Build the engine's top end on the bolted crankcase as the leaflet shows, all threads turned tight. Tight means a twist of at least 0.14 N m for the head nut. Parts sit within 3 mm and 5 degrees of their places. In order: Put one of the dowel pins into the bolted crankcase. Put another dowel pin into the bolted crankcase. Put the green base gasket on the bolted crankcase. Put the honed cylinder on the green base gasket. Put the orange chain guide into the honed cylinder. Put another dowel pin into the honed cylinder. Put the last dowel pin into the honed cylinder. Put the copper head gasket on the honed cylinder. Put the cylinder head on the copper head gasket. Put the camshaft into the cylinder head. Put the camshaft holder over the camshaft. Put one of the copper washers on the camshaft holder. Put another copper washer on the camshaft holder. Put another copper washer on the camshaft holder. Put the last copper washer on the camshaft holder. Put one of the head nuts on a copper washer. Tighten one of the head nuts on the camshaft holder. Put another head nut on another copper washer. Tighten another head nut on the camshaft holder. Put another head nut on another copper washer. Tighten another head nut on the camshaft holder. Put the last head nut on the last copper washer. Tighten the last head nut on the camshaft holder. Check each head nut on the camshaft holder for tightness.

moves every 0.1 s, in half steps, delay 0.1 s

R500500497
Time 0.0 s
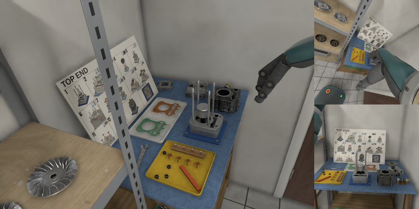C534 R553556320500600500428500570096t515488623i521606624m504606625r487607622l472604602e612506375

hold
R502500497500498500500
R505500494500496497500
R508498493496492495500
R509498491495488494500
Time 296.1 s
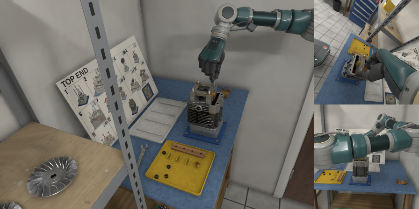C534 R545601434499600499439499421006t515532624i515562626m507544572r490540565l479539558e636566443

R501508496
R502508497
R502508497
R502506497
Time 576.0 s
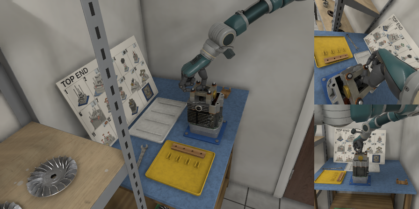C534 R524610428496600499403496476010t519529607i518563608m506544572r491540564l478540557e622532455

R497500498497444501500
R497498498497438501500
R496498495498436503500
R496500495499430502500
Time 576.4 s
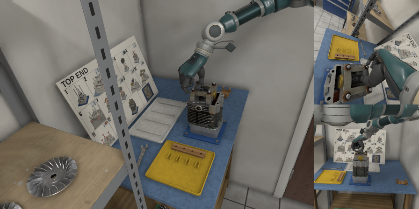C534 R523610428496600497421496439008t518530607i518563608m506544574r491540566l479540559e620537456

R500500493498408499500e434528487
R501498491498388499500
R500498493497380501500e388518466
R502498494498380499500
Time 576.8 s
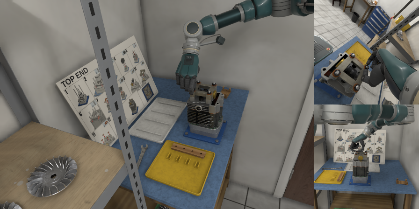C534 R523610427499600496480495402007t518531606i518563608m506544574r491540566l479540559e606543453

R502498494498380499500e387506446
R504498493499382497500
R503496495501392498500
R505498496501408498500e437496458
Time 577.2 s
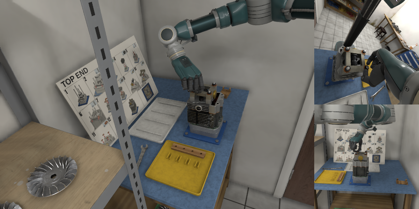C534 R524610426502600495562495421007t518531607i518563608m506544574r491540566l479540559e584545443

R504498498501434498500
R503496499501458498500
hold
R501498496503494499500
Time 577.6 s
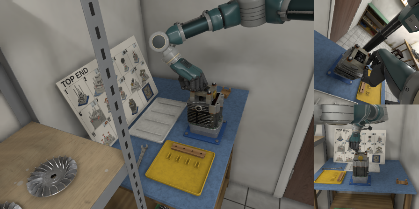C534 R524610426505600497589494454008t518531607i518563608m506544574r491540566l479540559e576544437

R501500496
hold
hold
Rt500501499
hold
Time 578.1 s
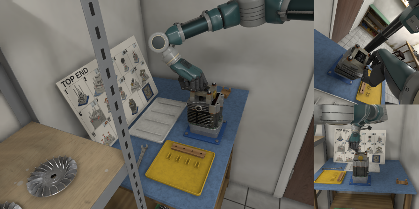C534 R524610426505600498589495455008t518531607i518563608m506544574r491540566l479540559e575544437

hold
hold
hold
hold
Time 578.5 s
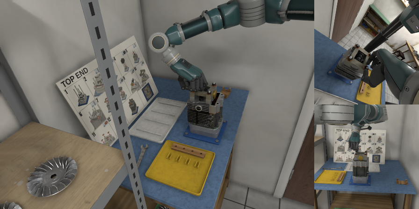C534 R524610426505600498589495455007t518531606i518563608m506544574r491540566l479540559e575544437

R502498497500502500500t500500501i500496500
R502498497500504500500i500495500
R502500497500508500500i500495500
R501500498500516500500i501495500
R501498498500528500500i500497500
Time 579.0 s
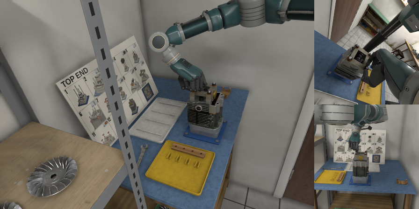C534 R524610426505600497588494452006t517531607i518559608m506544574r491540566l479540559e576544437

R499498497502542501500t501505498i501497498e514500512
R499500497502564501500t501509496i501494496m500500497r499500497l500500498
R498500499502586501500t501511494i502491494
R498500499500604500500t500509495i501492495m500500497r500500497l501500497e574502544
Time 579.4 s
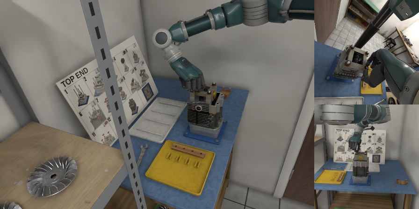C534 R524610426504600497568495427004t518532607i519558608m506544573r490540565l479540559e580544440

R498500499502614501500t501509495i502491495m500500497r500500497
R500500500502620501500t502509495m500500497l501501498
R502500501501620503500m500500497r500500497l500500498e618490543
R503500499501614503500m500500497l500500498
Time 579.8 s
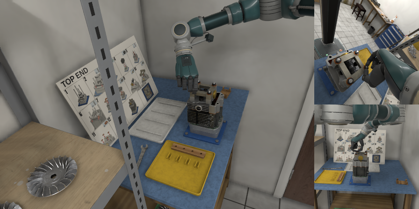C534 R523610427500600496494496400003t517533607i519558608m506544569r490540561l479540556e599544451

R503500499502608501500m500500497r500501497l500500498
R503500499499590502500
R504500498501568503500t503509495m500500497r500501498l500501498
R504500498502554501500
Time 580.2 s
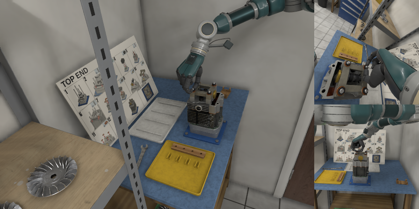C534 R523610428497600496426495433003t516533607i520558608m507544566r490540558l479540553e618540455

R502502497503552499500e504448498
R501502498501552498500m500501499r499501499l500501499
R501500498500550500500e506480499
R504502498500550500500t504508495i500491495r500501499
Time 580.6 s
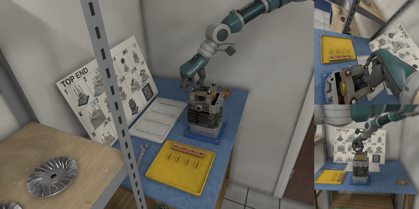C534 R523610428496600499406495467003t516533607i520558608m507544563r490541557l478541552e621531455

R504500498502550501500t504509495i500490495r500502499
R502500497503552499500
R503502495501558498500
R502500494502572501500i502491495
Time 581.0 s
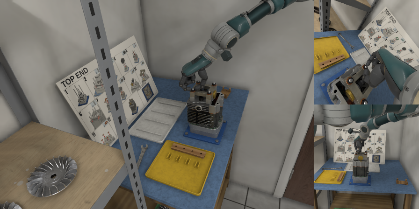C534 R523610429495600500400495503003t516533607i518558608m507545563r490543556l478542551e622533456

R502500494502586501500
R500500493503600499500e421510488
R498498492503612499500
R497498491503612499500
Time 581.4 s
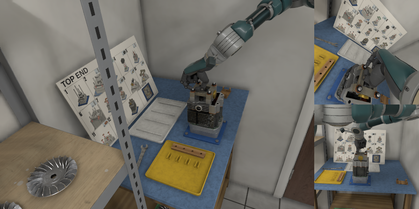C534 R525610429495600502414495551003t515533607i519557607m507545563r490543556l478542551e614536455

R497498491503604499500t504509495
R494498491503582499500t505510495i501492496e419508470
R492496490503558499500t506510495
R493496493501532498500
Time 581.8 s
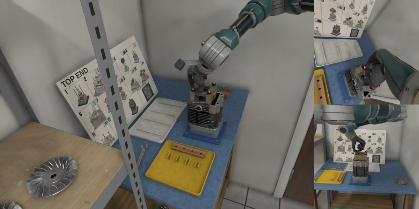C534 R526610429498600504480495598000t511535606i519554606m507545563r490543556l478542551e595540449

R493496493501512498500t508510496i502492497
hold
Rt507509496i501492496
hold
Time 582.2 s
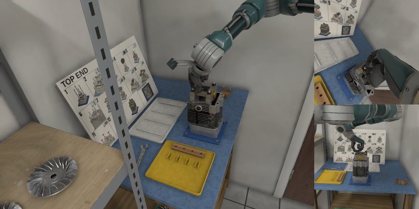C534 R526610429499600506495494600000t512539604i522553607m507545563r490543556l478542551e591540447

R491500492498496499500t506503499i498493495m500500501r500500501
R492500490498492499500t505497502i499500498m500499505r500498504l500500502
R491500492501478498500t504491505i499508501m500500506r500497508l501497505
R491500492501460498500t504489504i499510501m500499509r500498505l501498504
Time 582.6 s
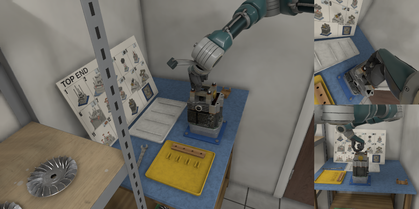C534 R526610429499600505492495600000t512542603i519552607m507544564r490542557l478542552e592540447

R493500493498438499500t505487505i498510502l500499503
R494500491498416499500t507487504i499504500m500499505r500500502l500500502
R495502489498398499500t508488505e594484529
R495502489498386499500t510492503r500500502l500500502e602482524
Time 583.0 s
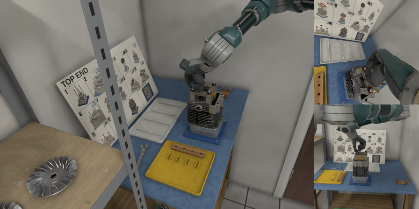C534 R525610429497600504452495588005t510533605i518563608m507543573r490540563l478540556e602538452

R501500496500390500500t505498501r500500502e594486517
R503498499500406500500t501502500r500500502l500500502
R503498499500416500500t499504499e545478504
R499498497499426502500t498504499l501499501
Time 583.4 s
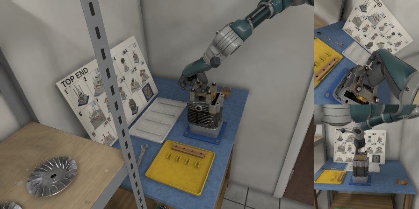C534 R523610428496600501405496529011t520527607i518563608m507543574r490540565l478540559e619535455

R498498499499440502500t498503499
R498498499499450502500
R499498497499454502500
R499498497500454500500e501522503
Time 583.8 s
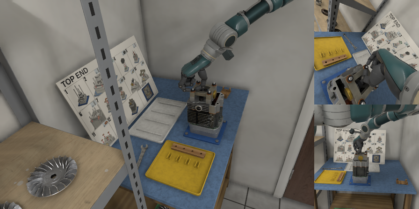C534 R523610428495600500401495488007t518531606i518563608m507543574r490540566l479539560e621530455

R501498496500448500500e504548505
R502500494500440500500e497564505
R502500494500434500500
R500500493497430501500e470564494
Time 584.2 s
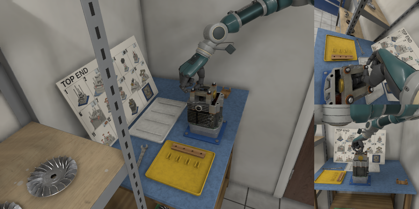C534 R523610428496600498415495448006t518532606i518563608m507543574r490540566l479539560e621538456

R499498494497414501500
R503500495500394500500
R499496494500390500500
R500498493498400499500
